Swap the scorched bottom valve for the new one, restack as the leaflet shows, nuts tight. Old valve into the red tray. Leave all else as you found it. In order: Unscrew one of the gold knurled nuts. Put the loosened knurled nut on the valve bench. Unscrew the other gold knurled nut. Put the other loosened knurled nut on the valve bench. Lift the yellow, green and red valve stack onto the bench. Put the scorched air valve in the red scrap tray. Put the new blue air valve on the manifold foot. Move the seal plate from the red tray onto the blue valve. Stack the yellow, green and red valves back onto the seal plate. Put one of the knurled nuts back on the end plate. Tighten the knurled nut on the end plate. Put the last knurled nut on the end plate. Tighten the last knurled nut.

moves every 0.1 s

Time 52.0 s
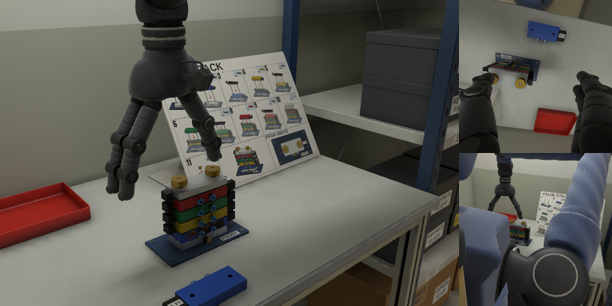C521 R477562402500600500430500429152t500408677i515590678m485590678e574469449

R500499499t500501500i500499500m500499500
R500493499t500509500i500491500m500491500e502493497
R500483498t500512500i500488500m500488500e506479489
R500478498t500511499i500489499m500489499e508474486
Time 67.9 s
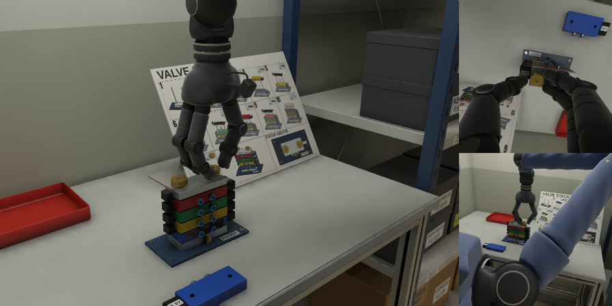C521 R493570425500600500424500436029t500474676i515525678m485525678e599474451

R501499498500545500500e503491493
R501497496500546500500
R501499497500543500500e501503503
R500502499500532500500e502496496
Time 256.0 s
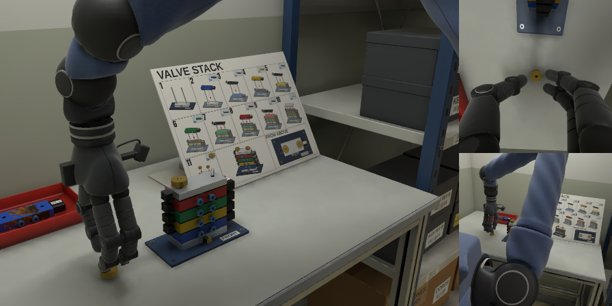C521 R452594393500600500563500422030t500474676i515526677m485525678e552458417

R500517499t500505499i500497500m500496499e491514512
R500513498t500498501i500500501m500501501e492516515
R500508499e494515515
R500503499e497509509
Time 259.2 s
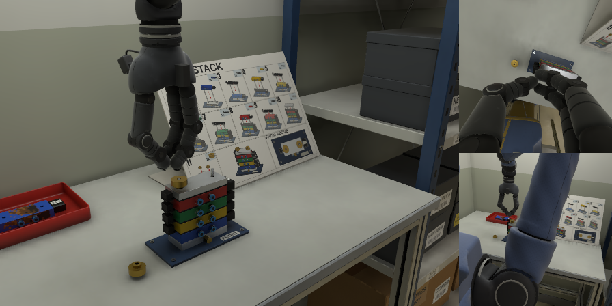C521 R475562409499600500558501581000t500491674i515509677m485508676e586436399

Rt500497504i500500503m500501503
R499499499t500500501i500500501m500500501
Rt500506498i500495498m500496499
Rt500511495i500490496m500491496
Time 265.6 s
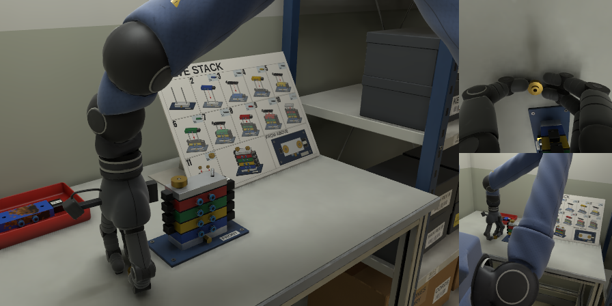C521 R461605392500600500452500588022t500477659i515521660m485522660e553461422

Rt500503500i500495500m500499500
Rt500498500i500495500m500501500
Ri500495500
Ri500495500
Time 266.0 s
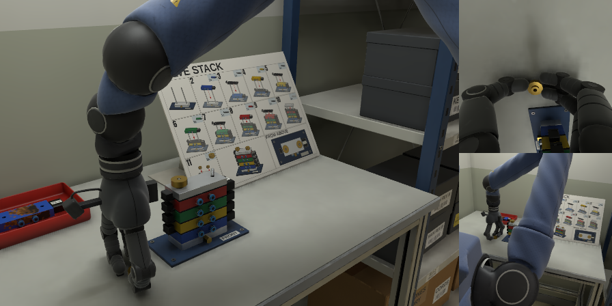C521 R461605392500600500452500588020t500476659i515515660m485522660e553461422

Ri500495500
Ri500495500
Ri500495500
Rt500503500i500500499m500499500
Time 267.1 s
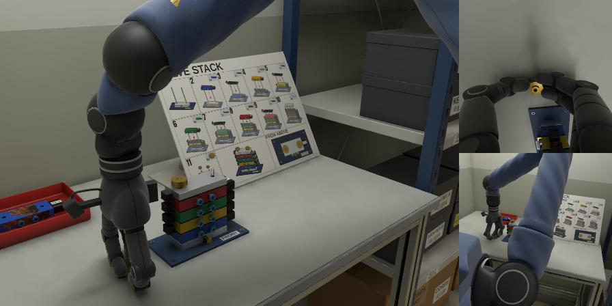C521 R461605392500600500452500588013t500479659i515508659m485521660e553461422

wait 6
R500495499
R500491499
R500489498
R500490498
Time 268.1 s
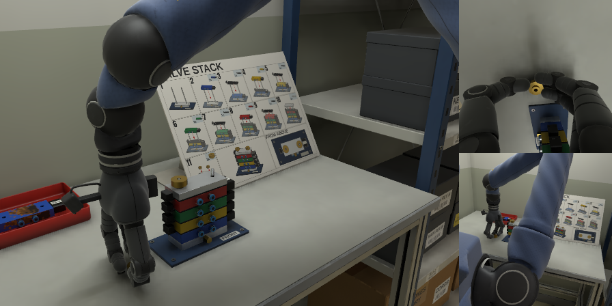C521 R461602392500600500452500588013t500479659i515508659m485522661e554460422

R500490499
R500489499
R500490499
R500491499
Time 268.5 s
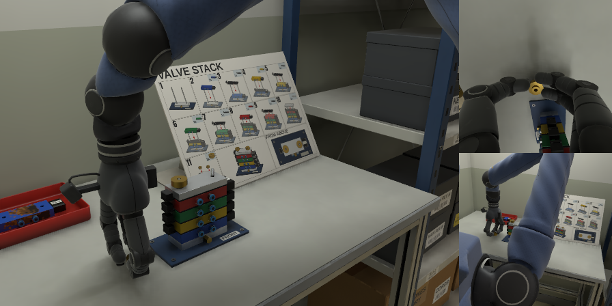C521 R461599392500600500452500588013t500479659i515508659m485522661e556458421

hold
hold
hold
hold
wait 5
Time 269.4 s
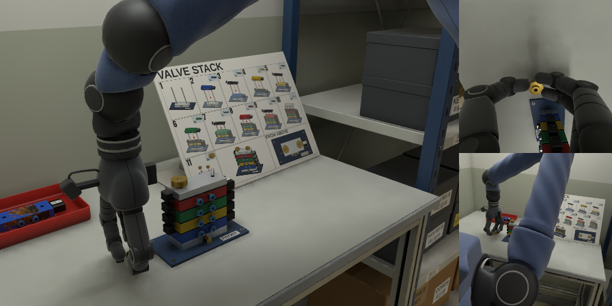C521 R461598392500600500452500588013t500479659i515508659m485522661e556458421

R489497496500505500500
R476496492500512500500
R464496489500522500500e470510491
R456496487500529500500
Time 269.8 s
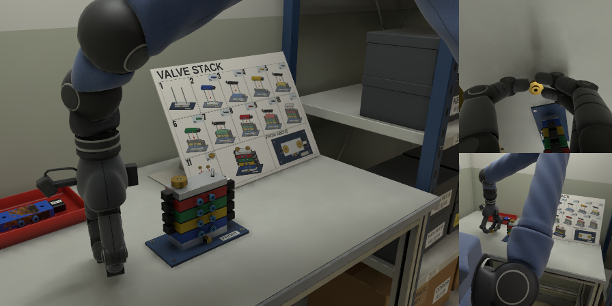C521 R452597389500600500469501595013t500479659i515508659m485522661e549460419

R455496487500531500500
R459496487501528501500
R471496491501519501500
R482497493500510501500
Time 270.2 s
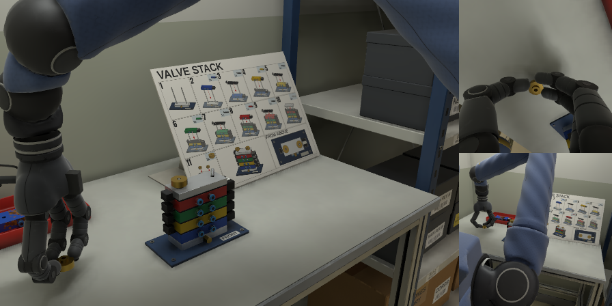C521 R435596385501600500507500600013t500479659i515508659m485522661e535466414

R492498497500504501500
hold
hold
hold
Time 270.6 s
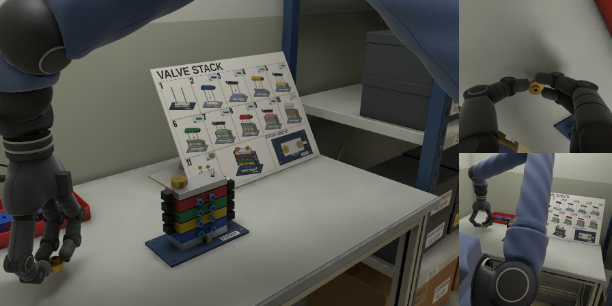C521 R433595385500600500511500599013t500479659i515508659m485522661e534466414

R500499498502500504500
R501498498503500508500
R502498498504500512500
R502498499505500515500
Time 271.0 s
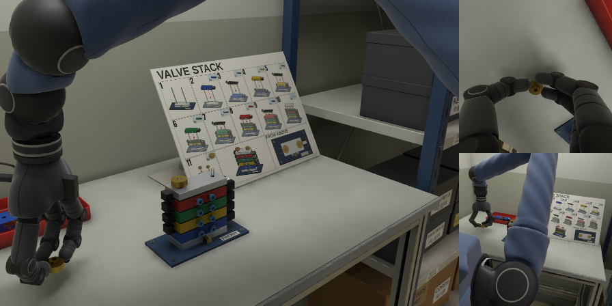C521 R433595385490599504511497599013t500479659i515508659m485522661e539465417

R501499498505500515500m500494498e518495510
R501499498505500515500
R501499498505500515500
R502499499505500516500
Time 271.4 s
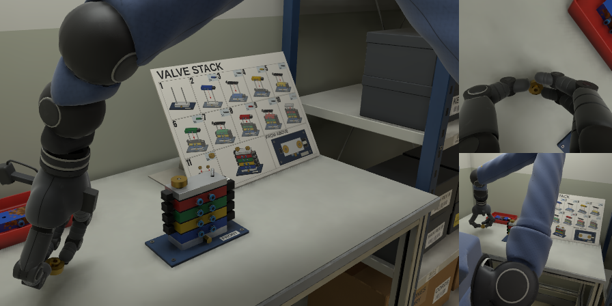C521 R432595385468594511512492599013t500479659i515508659m485521661e546463420

R502499499505500516500
R502499498505500515500
R501499498506500515500
R501500498506500515500e502500501
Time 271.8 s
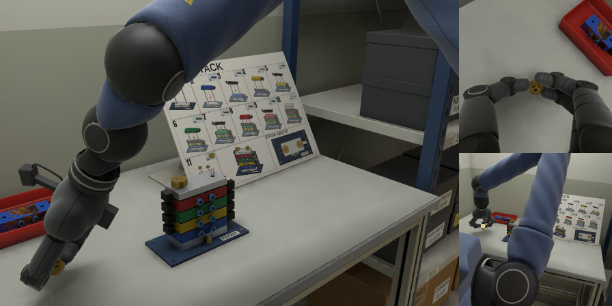C521 R433595385448584518515488598013t500479659i515508659m485521661e550462422

R501501498505500515500
R501500498505500515500
R501500499505500516500
R501500498506500516500e489504498
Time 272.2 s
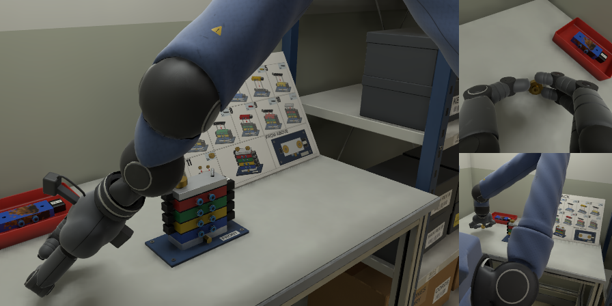C521 R432595385431568524518484597013t500479659i515508659m485521661e549463422

R501501498506500515500
R501501498505500515500
R501501499505500514500
R501501499505500513500e479507491
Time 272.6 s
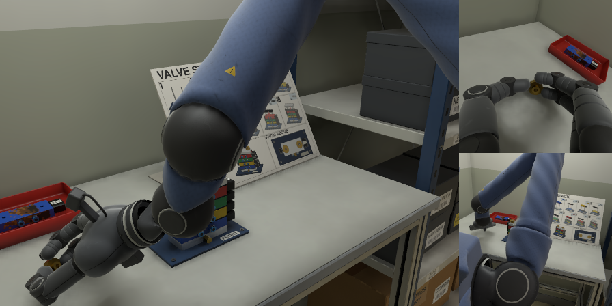C521 R432595385418550528521481596013t500479659i515508659m485521661e542465420

R501504498503500509500
R500507498
R501510499501500501500
R501510499501500501500
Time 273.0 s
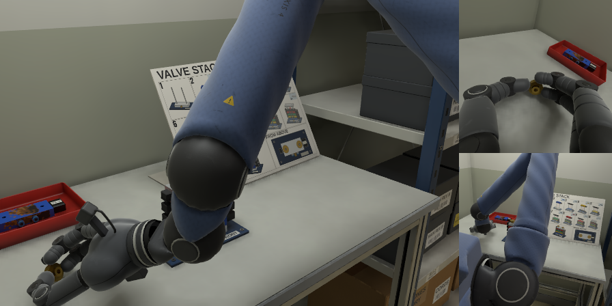C521 R432598385414543529523480595013t500479659i515508659m485521661e536468418

R503507498
R504503497
R504500497
R504500497
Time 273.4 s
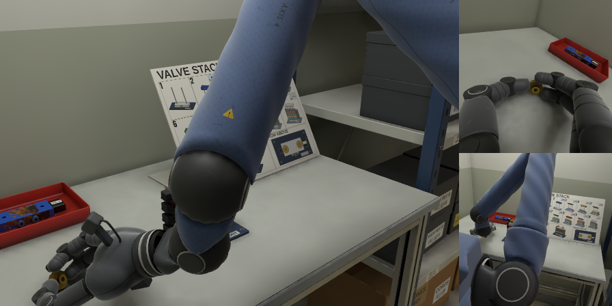C521 R434600384414542529523480595013t500479659i515508659m485521661e533469417

R504500497
R503500497
R502499498
hold
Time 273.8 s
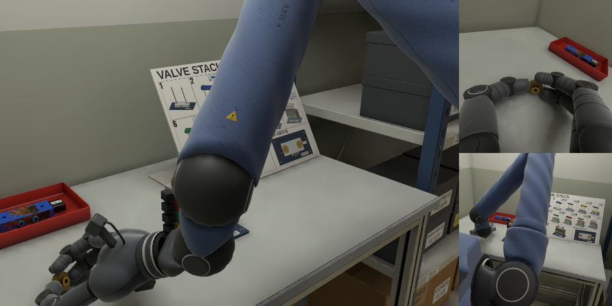C521 R435601384414542529523480595013t500479659i515508659m485521661e533469416

hold
hold
R502500498
R503500497
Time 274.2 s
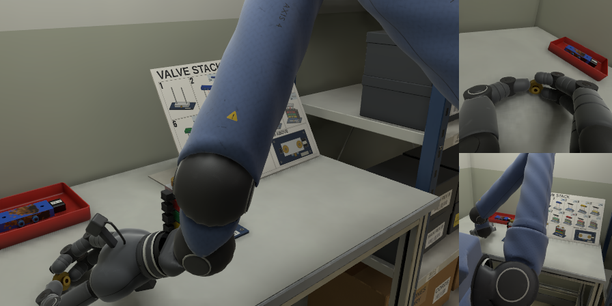C521 R435601384414542529523480595013t500479659i515508659m485521661e533469416

R503500497
R503500497
hold
R501500498
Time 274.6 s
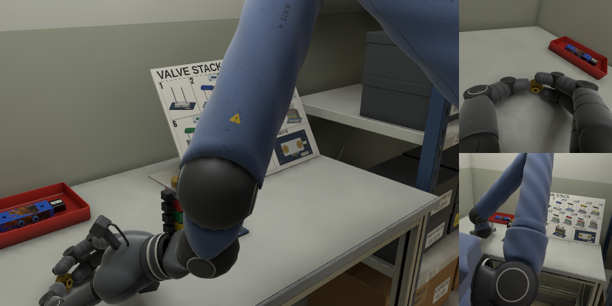C521 R436601383414542529523480595013t500479659i515508659m485521661e532468415

hold
hold
Rt500502499m500496498
Rt500501500m500499499
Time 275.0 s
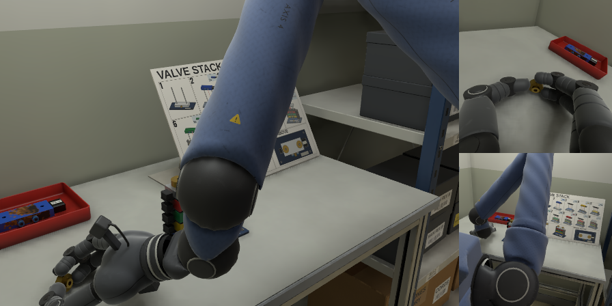C521 R436601383414542530523480595013t500479659i515507659m485521661e532468415

Rt500499500i500501500m500501500
R500499499t500498500i500503500m500502500
Rt500496500i500504500m500503500
Rt500495500i500505501m500504500
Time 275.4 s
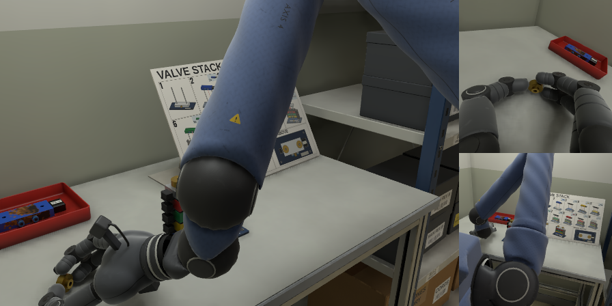C521 R436601383414542530523480595018t500476659i515510659m485523661e532469415

Rt500491500i500517501m500508500
Rt500494500i500516501m500505500
Rt500498499m500502499
Rm500499499
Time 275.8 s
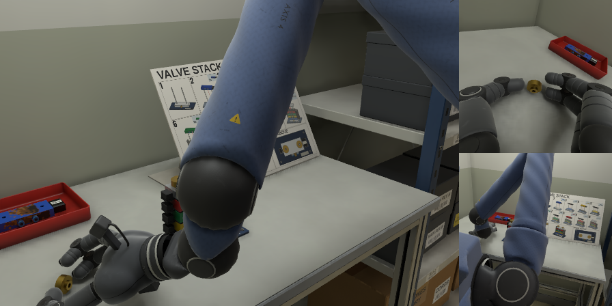C521 R436601383414542530523480595035t500470659i515526660m485529660e532469415

Ri500502500
hold
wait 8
R501493498e504495499
R501487498e509491499
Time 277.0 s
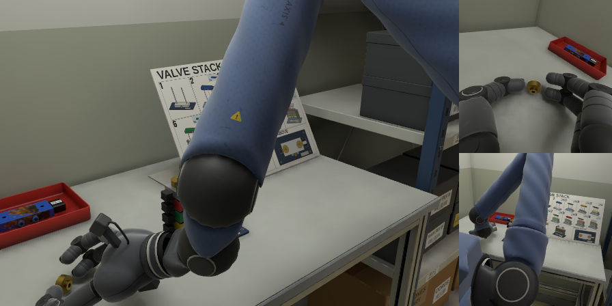C521 R437600383414542530523480595035t500471658i515527660m485528660e533467414

R500484498e513492503
R500485499e514495505
R500486499e513495505
R500487499500500499500e513495506
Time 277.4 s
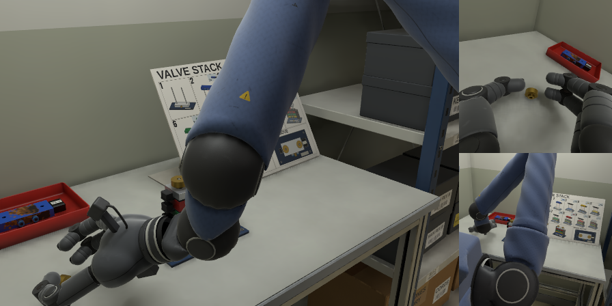C521 R436594383414542530523480595035t500471658i515527660m485528660e538463414

R500490499499500496500e515497509
R500495499498500493500e517499513
R499497499496500490500
R499497499495500487500
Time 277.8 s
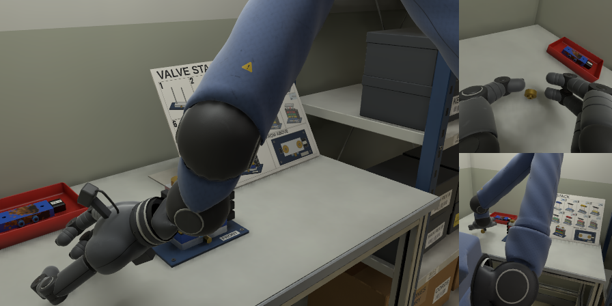C521 R436592384420553528521481596035t500471658i515527660m485528660e545461417

R499497499495500485500
R499497498495500485500
R499496498495500485500
R499496499495499485500e512499506
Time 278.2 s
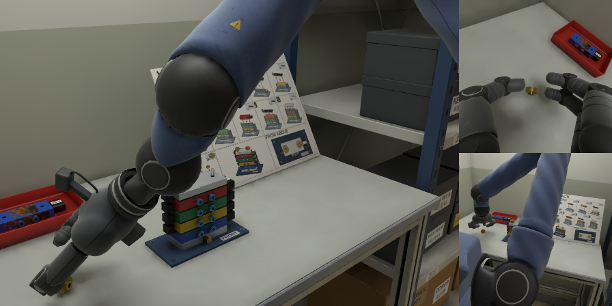C521 R436592383433571524517484597035t500471658i515527660m485528660e552460421

R499497499495499485500
R499498500495500485500
R498498500495500484500
R498498499495500485500
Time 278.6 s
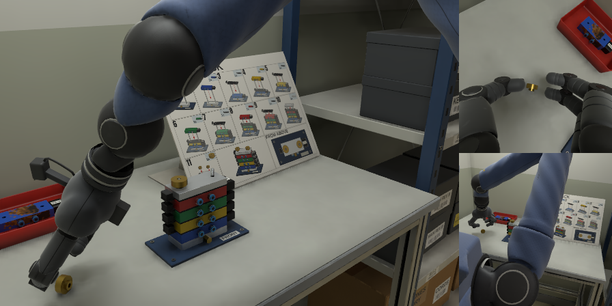C521 R436592383451585517514488598035t500471658i515527660m485528660e553459421

R499498499495500485500
R499498499495500485500
R498497499495500485500e488503494
R498498499495500485500
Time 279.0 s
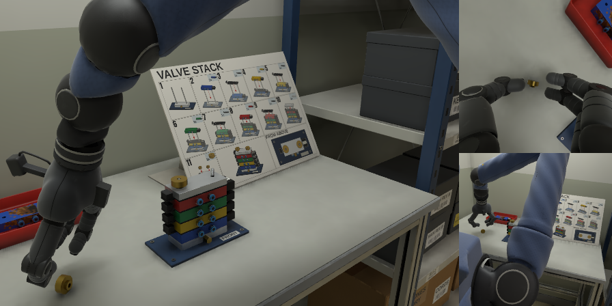C521 R436592383470595510512493599035t500471658i515527660m485528660e550460420

R498498499495500485500
R498498500495500485500
R498499499495500485500
R499499499496500486500
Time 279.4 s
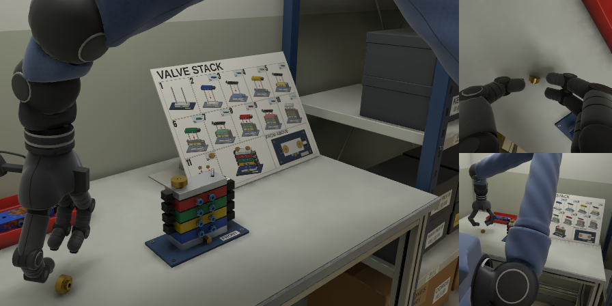C521 R436592383491600502511499599035t500471658i515527660m485528660e543462417

R499499499497500490500
R499498499498500493500
R500499499
hold
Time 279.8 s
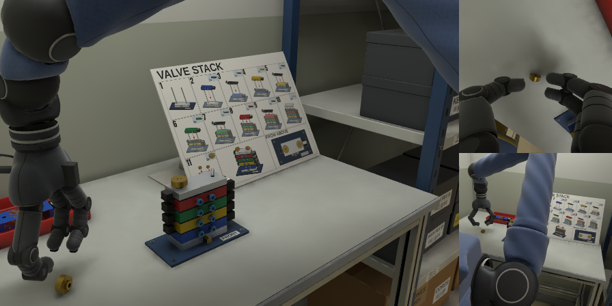C521 R436591383500600500511500599035t500471658i515527660m485528660e538464414

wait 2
Rt500498503i500503503m500502503
Rt500487511i500516512m500515512
Rt500465520i500539519m500538519
Rt500450516i500548515m500548515
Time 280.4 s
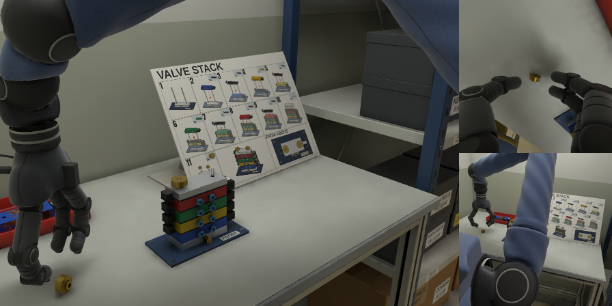C521 R436592383500600500511500599066t500456671i515544673m485544673e538464414

Rt500454506i500541506m500541506
hold
Rt500487497i500514498m500514498
hold
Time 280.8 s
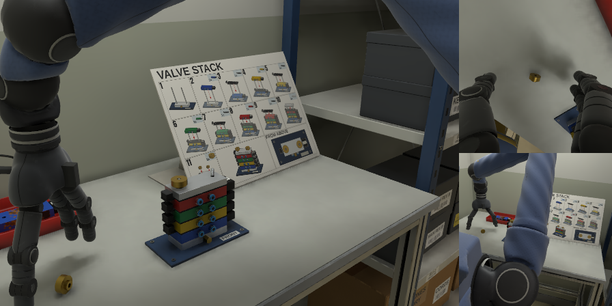C521 R436592383500600500511500599152t500410677i515586679m485586679e538464414

hold
Rt500499500
R499498502500502500500t500511500i500491500m500491500
R498497507500505500500t500513500i500488500m500488500
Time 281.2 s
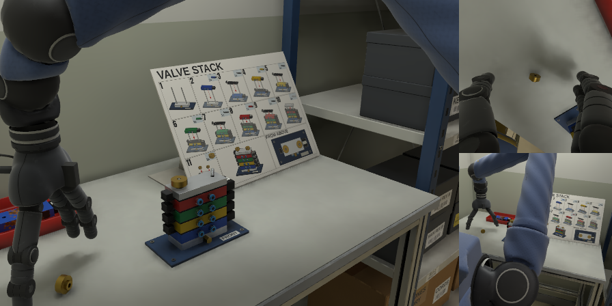C521 R436591384500600500512500599152t500411677i515588679m485588679e538464414

R496496512500509500500t500511500i500489500m500489500
R494495515500512500500t500508499i500490499m500490499
R494495515501511500500t500507500i500489500m500489500
R496496511501508500500t500506500i500489500m500489500
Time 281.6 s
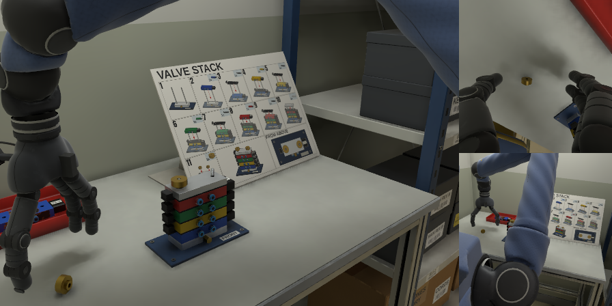C521 R434590390500600500526500596125t500425677i515572678m485572678e538465416

R498497506500505500500t500506500i500489500m500488500
R499498502t500506500i500489500m500489500
R500499500t500507500i500489500m500489500
R500499499501500500500t500508500i500489500m500488500
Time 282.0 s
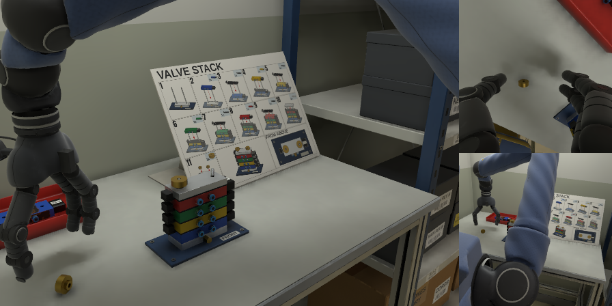C521 R433589392500600499531501595104t500433677i515559678m485559678e538466417

Rt500509500i500488500m500488500
Rt500509500i500488500m500488500
Rt500509500i500488500m500488500
Rt500509500i500488500m500488500
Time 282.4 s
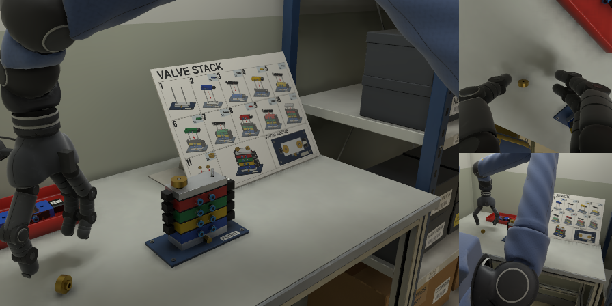C521 R433589392500600500531500595079t500443677i515545678m485544678e538466416

Rt500509500i500488500m500488500
Rt500511500i500488500m500488500
Rt500512500i500494500m500495500
Rt500512500i500494500m500494500
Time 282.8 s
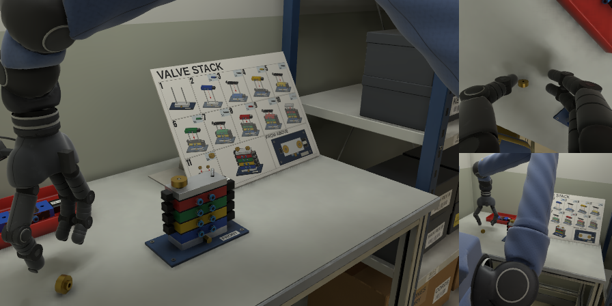C521 R433589392500600500531500595053t500456677i515532678m485531678e538466416

Rt500512500i500496500
Rt500504500i500499500m500499500
Rt500503499i500495499m500496499
Rt500506500i500499500m500499500
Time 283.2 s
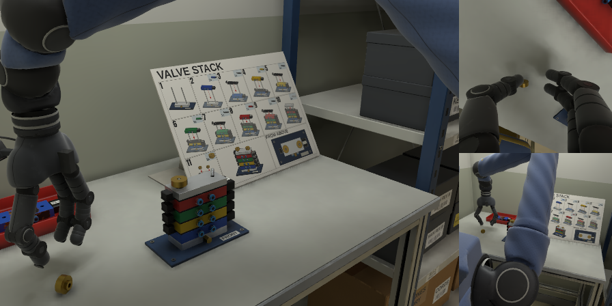C521 R433589392500600500531500595040t500466676i515527678m485528678e538465416

Rt500504499i500498499m500498499
Rt500502500i500501500m500501500
Rt500501500i500499500m500499500
Rt500504500i500497500m500497500
Rt500499500i500501500m500501500
Rt500501500i500501500m500501500
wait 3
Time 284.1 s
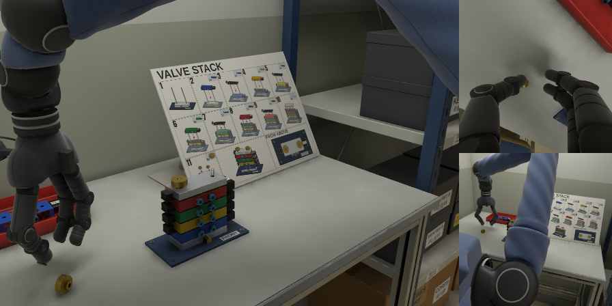C521 R433589392500600500531500595033t500471676i515527678m485527678e538466416

hold
R500506498
R500513498
R500517499e492508504
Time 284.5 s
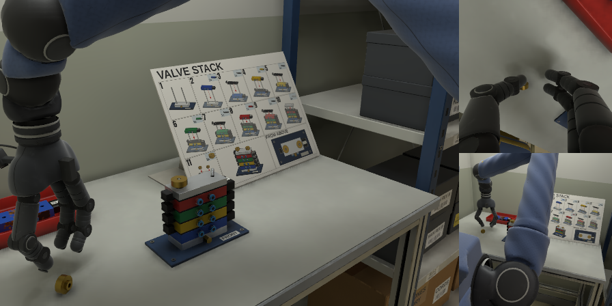C521 R433593392500600500531500595033t500471676i515527678m485527678e537467417

R501515499e494507503
R503509498
R505502497
R507498496
